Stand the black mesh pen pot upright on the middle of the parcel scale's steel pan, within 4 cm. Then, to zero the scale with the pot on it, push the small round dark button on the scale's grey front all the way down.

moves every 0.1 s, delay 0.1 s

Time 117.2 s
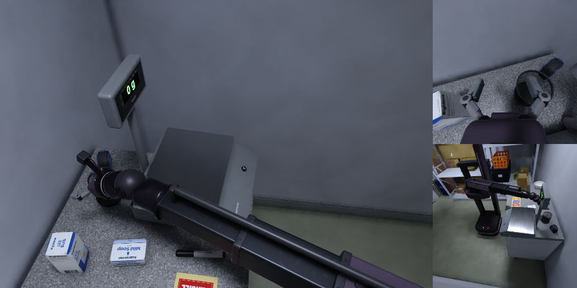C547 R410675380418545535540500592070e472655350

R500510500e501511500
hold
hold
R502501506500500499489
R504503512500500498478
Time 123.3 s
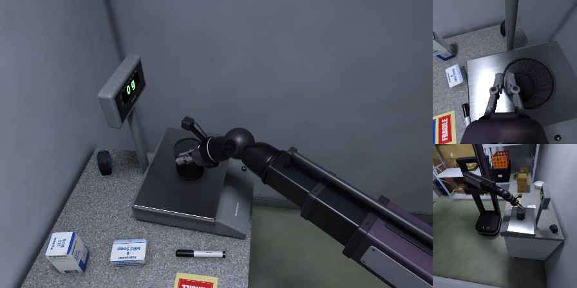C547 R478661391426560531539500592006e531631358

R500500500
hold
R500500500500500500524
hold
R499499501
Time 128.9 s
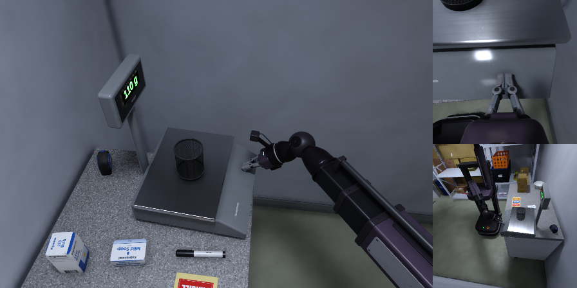C547 R524691409425565515520500598000e571659379

R503495500500500504500
R505492499501500505529
R510489498502500508500
R516486497502500510540
R524484495502500511540
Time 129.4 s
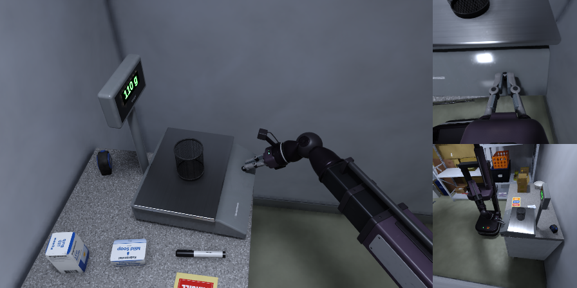C547 R527687408419557516519500598012e576660378

R529483494502500511540
R530485494502500509539
R527489495502500507500
R521492496501500505500
R516495497500500503500
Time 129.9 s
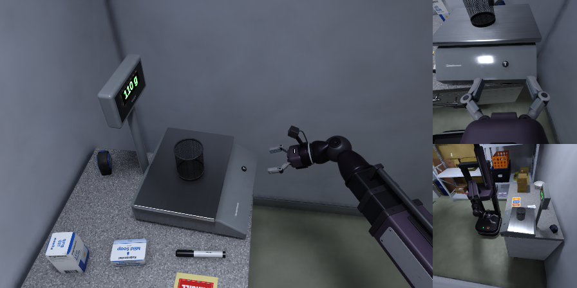C547 R542680405411542517519500598070e592659373

R509498499
hold
R500500500
hold
hold
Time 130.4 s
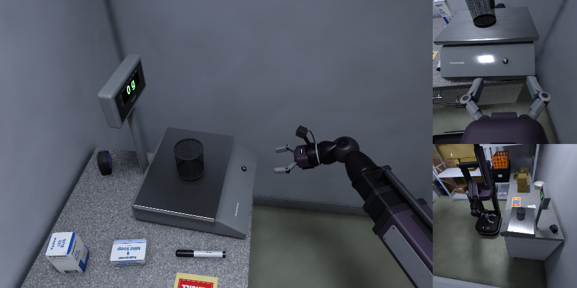C547 R545679405410541517519500598070e596659372

hold
hold
hold
hold
hold
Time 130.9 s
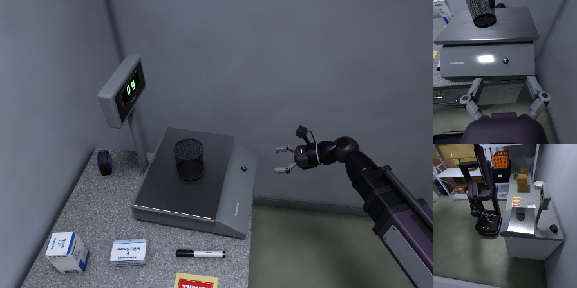C547 R545679405410541517519500598070e596659372

done
